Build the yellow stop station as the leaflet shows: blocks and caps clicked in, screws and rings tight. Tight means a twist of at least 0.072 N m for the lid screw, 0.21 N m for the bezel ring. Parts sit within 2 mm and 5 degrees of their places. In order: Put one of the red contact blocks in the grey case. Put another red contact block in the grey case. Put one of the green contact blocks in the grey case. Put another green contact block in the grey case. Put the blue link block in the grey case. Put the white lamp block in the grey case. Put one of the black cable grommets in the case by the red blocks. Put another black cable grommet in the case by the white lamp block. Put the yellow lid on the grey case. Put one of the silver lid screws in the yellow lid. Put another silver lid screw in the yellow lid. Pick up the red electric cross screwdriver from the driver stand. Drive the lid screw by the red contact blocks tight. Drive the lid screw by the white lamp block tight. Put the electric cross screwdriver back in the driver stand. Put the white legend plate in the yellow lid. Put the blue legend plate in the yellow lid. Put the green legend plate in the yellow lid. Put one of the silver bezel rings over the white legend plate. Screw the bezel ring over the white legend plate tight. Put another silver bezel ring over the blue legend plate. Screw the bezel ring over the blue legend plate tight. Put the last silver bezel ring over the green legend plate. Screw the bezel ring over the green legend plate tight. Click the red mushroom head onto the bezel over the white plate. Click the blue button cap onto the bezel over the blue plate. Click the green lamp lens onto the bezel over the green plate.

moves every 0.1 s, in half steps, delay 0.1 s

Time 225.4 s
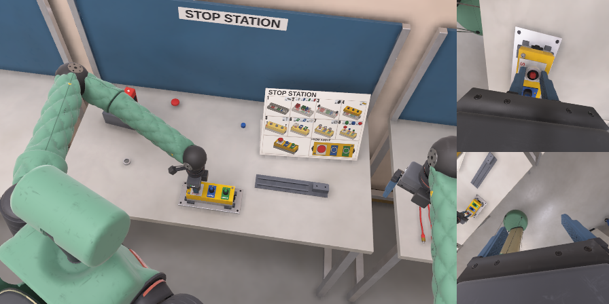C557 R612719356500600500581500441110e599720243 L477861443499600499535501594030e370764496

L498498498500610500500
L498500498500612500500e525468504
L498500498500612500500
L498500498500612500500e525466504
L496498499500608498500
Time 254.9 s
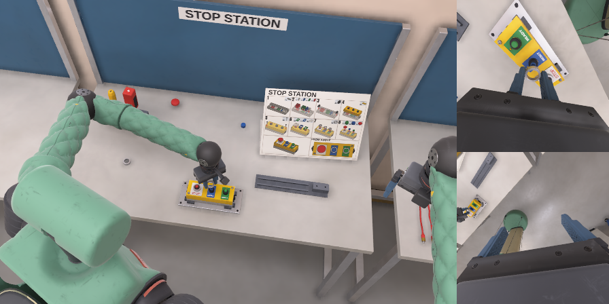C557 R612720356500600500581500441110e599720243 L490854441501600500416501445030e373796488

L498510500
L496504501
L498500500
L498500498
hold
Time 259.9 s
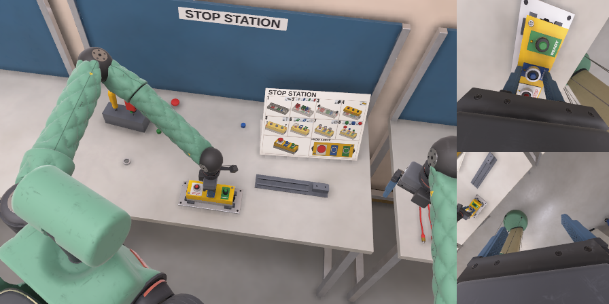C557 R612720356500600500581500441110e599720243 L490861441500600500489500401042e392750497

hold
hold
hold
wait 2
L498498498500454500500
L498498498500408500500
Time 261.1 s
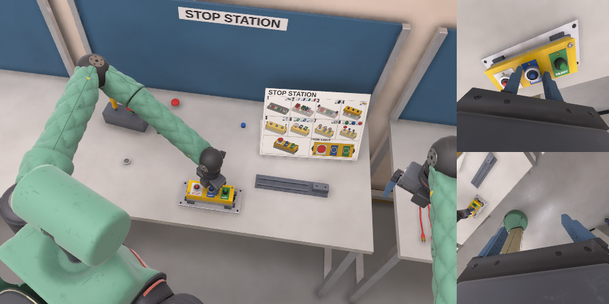C557 R612719356500600500581500441110e599720243 L491861441500600501587501451042e387760496

L496498501500394500500
L496498501500394500500
L498498498500392498500e492532497
L498498498500390498500
L498498500500392500500
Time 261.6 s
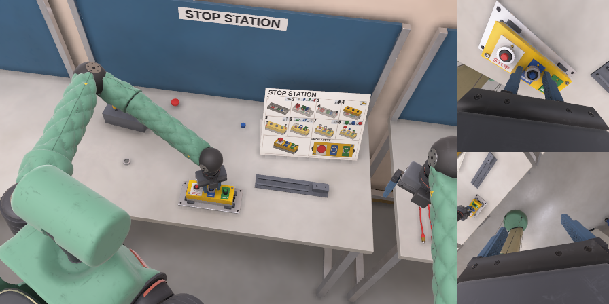C557 R612719356500600500581500441110e599720243 L491861441500600500588500547042e383768496

L498500500500390500500e497534494
L498500498500392500500
L498498498500392500500
L496498499500390500500
L496496501500392500500e495534493
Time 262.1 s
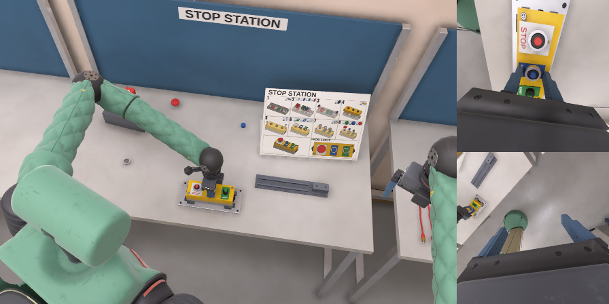C557 R612719356500600500581500441110e599720243 L491861441499600499504501600042e379778494

L498498500500392500500
L498498498500390500500
L498498498500392500500e499534490
L498498498500392500500
L498498500502392500500
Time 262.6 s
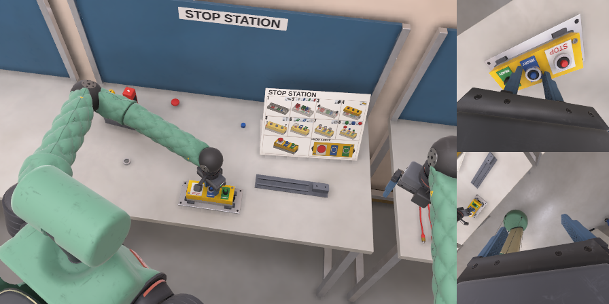C557 R612719356500600500581500441110e599720243 L491861441500600499416501555042e376787491

L496498501500392500500e498540486
L496498499500392500500
L496498499500390500500e500536486
L498498498500400500478
L498496500500436500500
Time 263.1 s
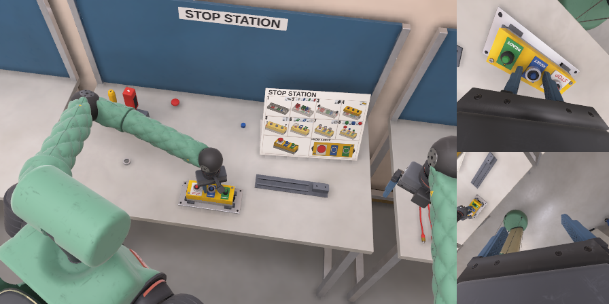C557 R612719356500600500581500441110e599720243 L491861441501600500409501459042e374796488

L498498498500478500500
hold
hold
hold
hold
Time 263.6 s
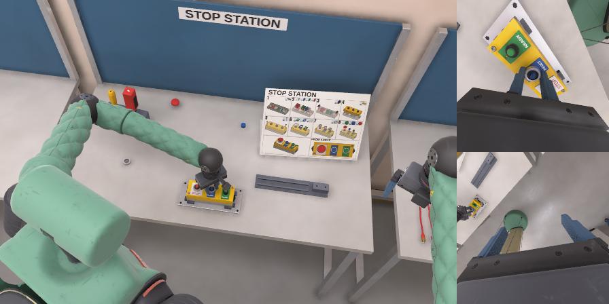C557 R612719356500600500581500441110e599720243 L491861441501600500414501450030e373798487

L498498500500546500500
L498498500500592500500e516468514
L498498500500608500500
L498498500500610500500
L498498500500608500500e518460514
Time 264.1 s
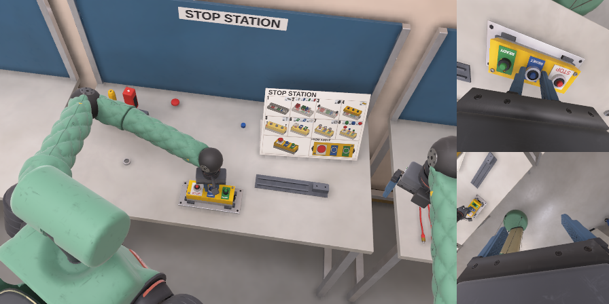C557 R612719356500600500581500441110e599720243 L491861441501600499403501523030e375790490

L498498502502606500500
L498498500502608498500
L498498500500608498500
L498498500500608500500e522464509
L498498500500610500500
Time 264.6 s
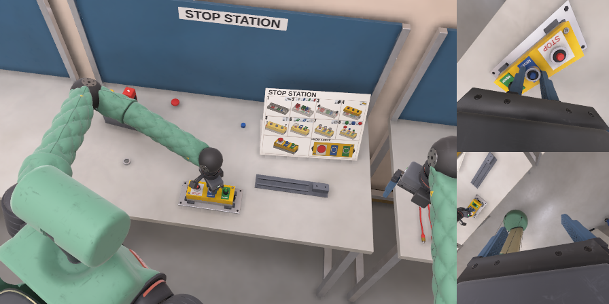C557 R612719356500600500581500441110e599720243 L491861441500600499468501595030e378780493

L498498500500610498500
L498498500500610498500e517466508
L498498500500608500500
L498498498502608500500
L498498498500610498500
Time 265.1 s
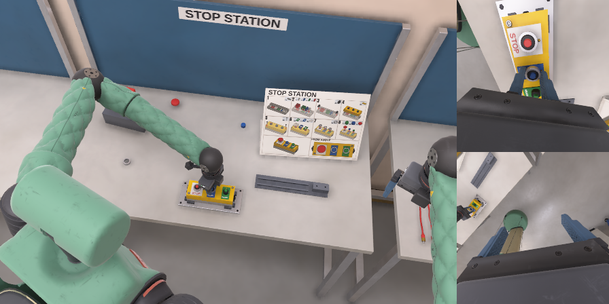C557 R612719356500600500581500441110e599720243 L491861441499600500565501576030e382771495

L498498498500610500500e521468505
L498498498500608500500
L498498498500608498500
L498498498500608498500e519468503
L496498499500608500500
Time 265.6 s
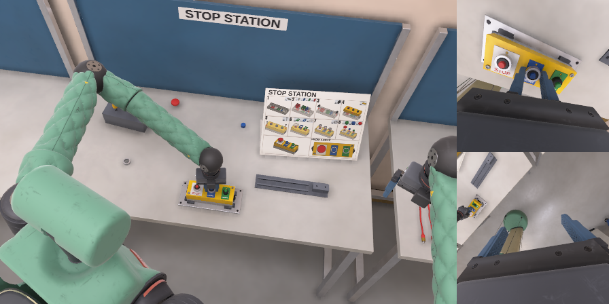C557 R612719356500600500581500441110e599720243 L491861441500600500599500484030e386762496

L496498499500610500500
L496498499500610498500
L496498501500608498500e524472499
L496500501500608500500
L498500498500608500500
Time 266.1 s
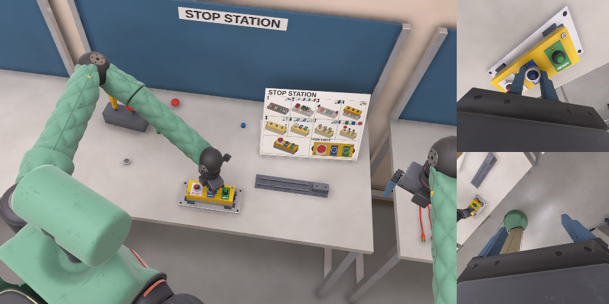C557 R612719356500600500581500441110e599720243 L491861441500600500537500407030e390754497

L498500498500600500514e526476498
L498500500500564500512
L496500501500522500500
hold
hold
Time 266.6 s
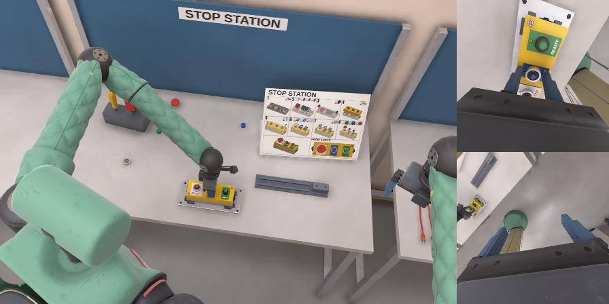C557 R612720356500600500581500441110e599720243 L490862441500600500489500401042e392750496

hold
hold
hold
hold
L498496500500454500500
L498496500500410500500
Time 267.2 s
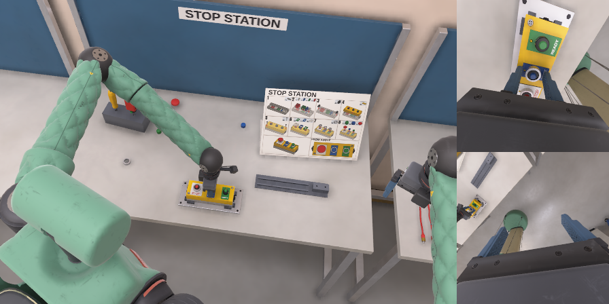C557 R612719356500600500581500441110e599720243 L491861441500600500503500400042e391751496

L496498501500394500500
L498496500500392498500e492530499
L498498498500392500500
L498498498500392500500
L498498498500394500500
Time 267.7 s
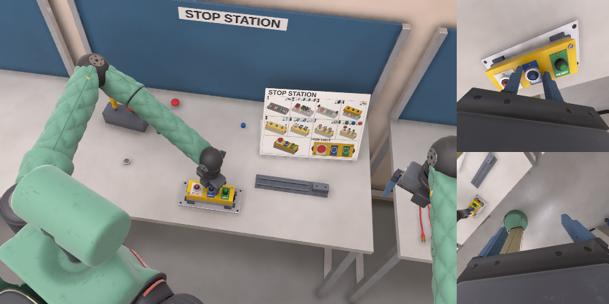C557 R612719356500600500581500441110e599720243 L491861441500600500587500450042e387759496

L498498498500392500500e497532496
L496498499500392500500
L498496500500392500500
L498498500500390500500
L498498498500394500500e497534494
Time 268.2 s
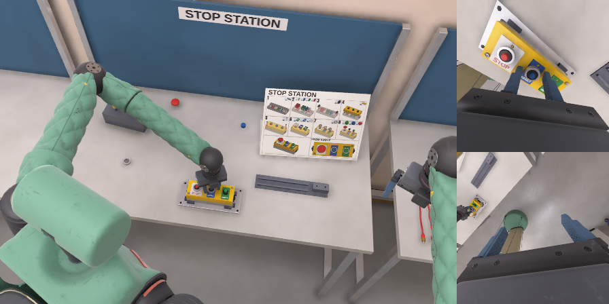C557 R612719356500600500581500441110e599720243 L491861441499600500588501548042e383768495

L496498499500392500500
L498498498502392500500e495532495
L498498500502390500500
L498498500500392500500
L496498501500392500500e493536493
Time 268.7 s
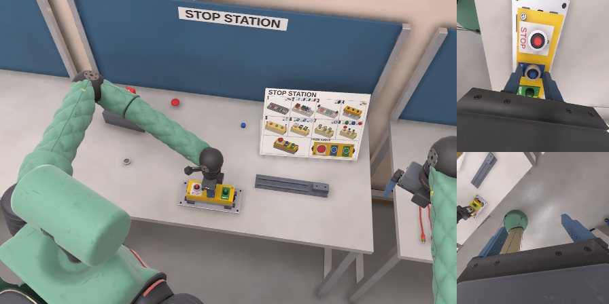C557 R612720356500600500581500441110e599720243 L491861441499600499504501600042e380777494

L496498499500392498500
L496498499500392500500e495532493
L496498499500390500500
L498496498500392500500
L498498498500394500500e498538488
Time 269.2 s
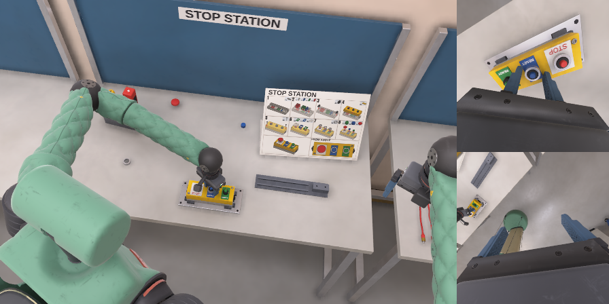C557 R612719356500600500581500441110e599720243 L491861441501600499416501555042e376787491

L498498500500392500500
L498498500500392500500
L496498501500390500500e500538486
L498498498500400500478
L498498498500438500500
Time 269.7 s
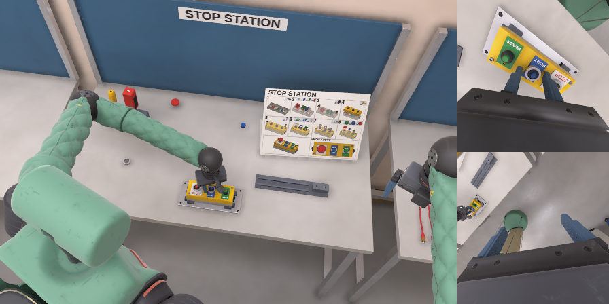C557 R612719356500600500581500441110e599720243 L491861441501600499409501458042e373796488

L498498500500478500500
L498498500
hold
hold
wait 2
L498498498500546500500
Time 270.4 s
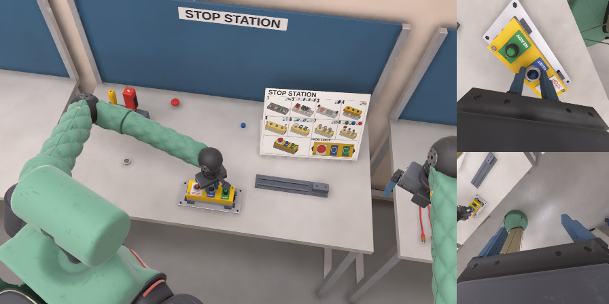C557 R612719356500600500581500441110e599720243 L491861441501600499414501450030e373797487

L498498498502592500500e518466514
L498498498502606500500
L496500501500608500500
L498500500500606500500e516466512
L498500500500608500500
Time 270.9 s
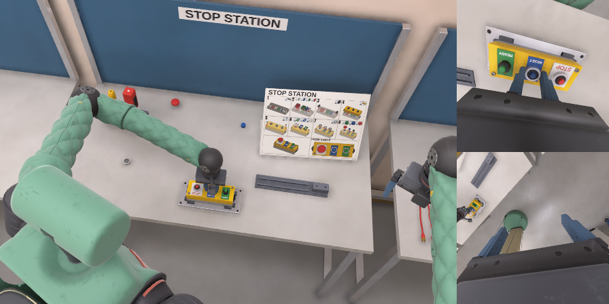C557 R612720356500600500581500441110e599720243 L491861441500600499405501532030e376788491

L498498500500610500500
L498498500500608500500e520466509
L498498500500610498500
L498498500500610498500e519466507
L498498500500608500500
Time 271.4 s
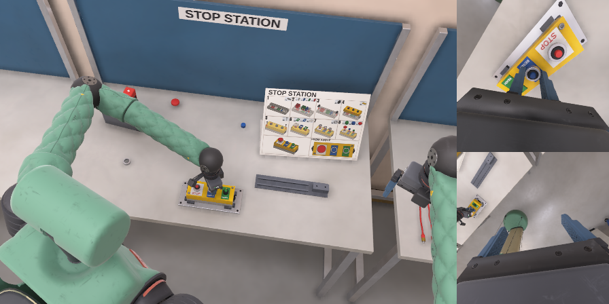C557 R612720356500600500581500441110e599720243 L491861441500600499479501598030e379778494

L498498500500606500500
L498498500500606498500e521468505
L498500498500610498500
L498498500500608498500
L498498500500606500500e525474503
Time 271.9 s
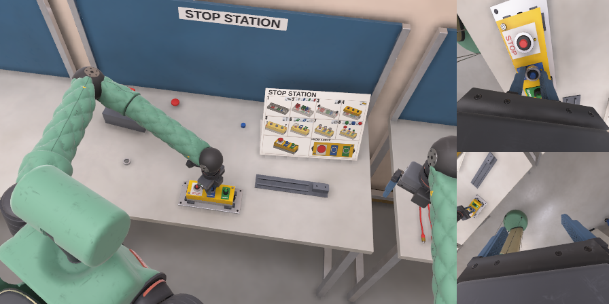C557 R612719356500600500581500441110e599720243 L491861441499600499572501569030e383769495

L498498500502610498500
L498498500502608498500e523468503
L498498500500608500500
L498498500500610500500
L498498500500608498500e520472501
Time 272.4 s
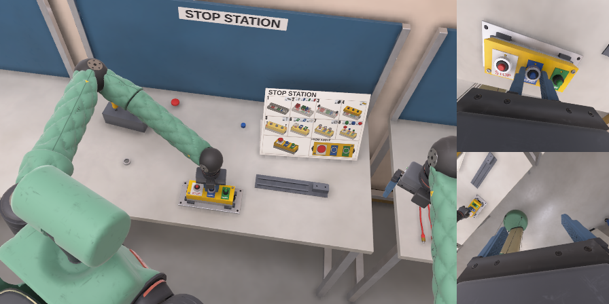C557 R612719356500600500581500441110e599720243 L491861441499600500596501473030e387760496

L498498500502606498500
L498498500502608498500
L498498500500608500500
L498498498500608500500e526474498
L498498498500602500514
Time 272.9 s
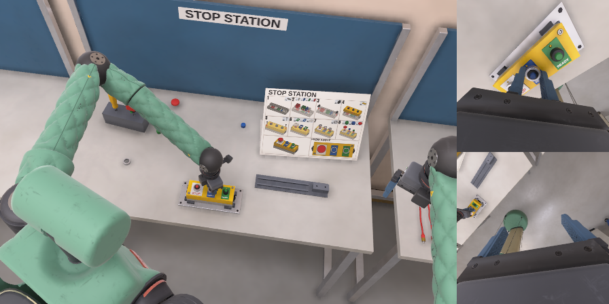C557 R612719356500600500581500441110e599720243 L491861441500600500527500404030e391752497

L498498498500562500512
L498498500500522498500
hold
L496498499500500500500
L496498499
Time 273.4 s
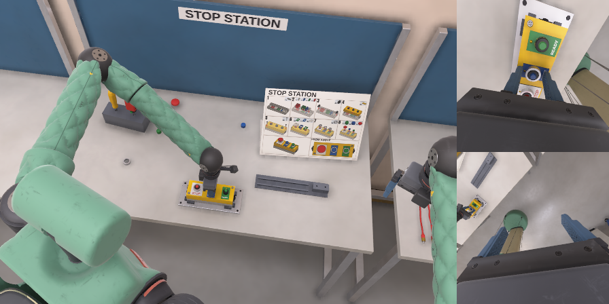C557 R612719356500600500581500441110e599720243 L491861441501600500489500401042e392750497

hold
hold
hold
L498498498500454500500e506510499
L496496499500408500500
L496496499500392500500
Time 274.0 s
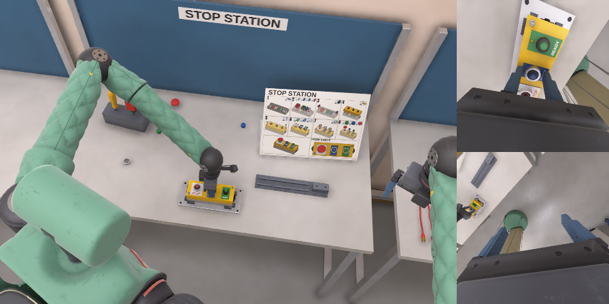C557 R612720356500600500581500441110e599720243 L491861441500600500513500401042e391752497

L496498501500392500500
L496498499500392500500e496530499
L498498498500392500500
L498498498500394500500
L498498500500394500500
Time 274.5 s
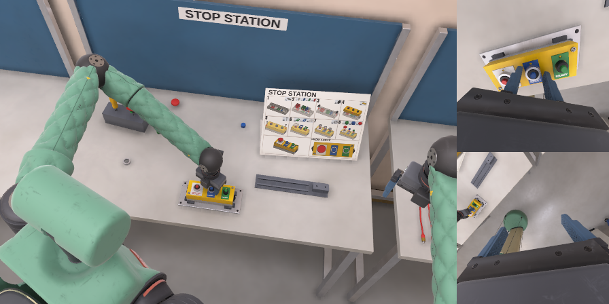C557 R612719356500600500581500441110e599720243 L491861441500600500592501460042e386761496

L496496501500394500500e492532497
L496498501500390500500
L498498498500392500500
L498498498500394500500e495534495
L498498500500392500500
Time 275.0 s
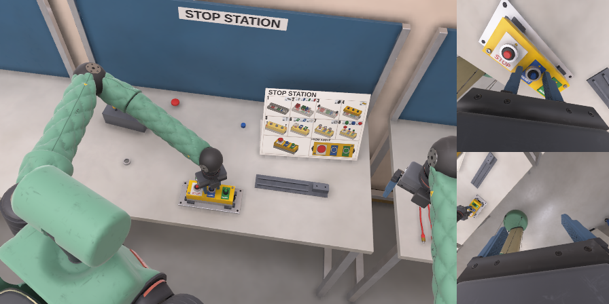C557 R612719356500600500581500441110e599720243 L491861441499600499582501557042e382769495

L498498500502390500500
L498500500502392500500e495534495
L498498498500390498500
L498496500500392500500
L496498499500392500500e497538490
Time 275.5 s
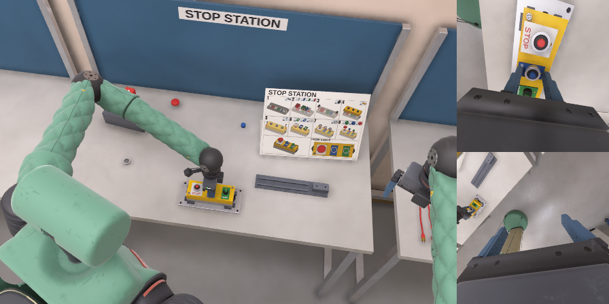C557 R612720356500600500581500441110e599720243 L491861441500600499494501600042e379779493

L498498498500390500500
L498498498500390500500e499534490
L498498500500392500500
L498496500500392500500
L496498499500392500500e498538488
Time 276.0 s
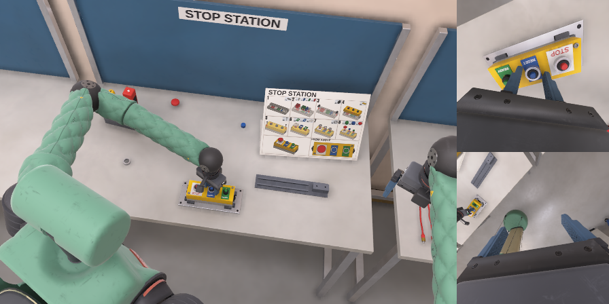C557 R612719356500600500581500441110e599720243 L491861441501600499411501546042e376788491

L496498499500394500500
L496498499500390500500
L498500498500398500478e500536486
L498500500500438500500
L498498500500478500500
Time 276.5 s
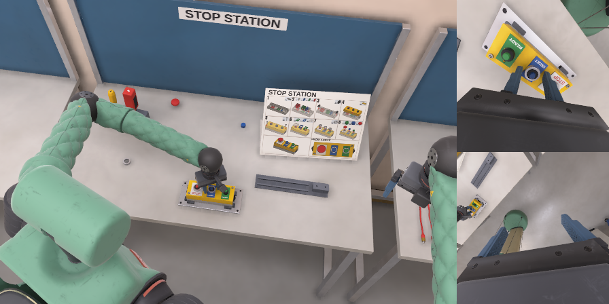C557 R612719356500600500581500441110e599720243 L491861441501600499411501454042e373797488

hold
hold
hold
hold
L498496498500546500500
L498496498502592500500
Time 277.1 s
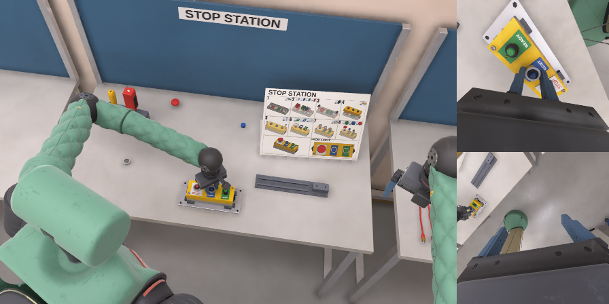C557 R612719356500600500581500441110e599720243 L491861441501600499408501462030e374796488

L498496498502608500500e520462515
L498496498500608500500
L498496500500610500500
L498496500500608500500e518464512
L498498500500606500500
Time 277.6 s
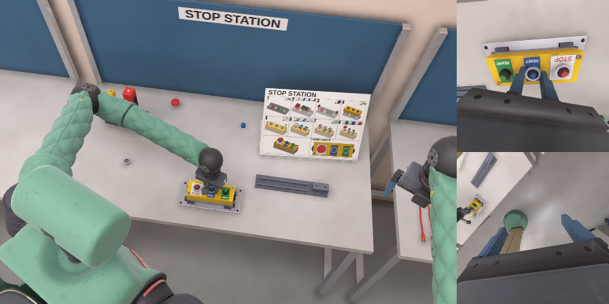C557 R612719356500600500581500441110e599720243 L491861441500600499419501559030e377786492

L498498500500608498500e520464509
L498496500500610498500
L496496501500608500500
L496496501500608500500e519466507
L498496500500610500500
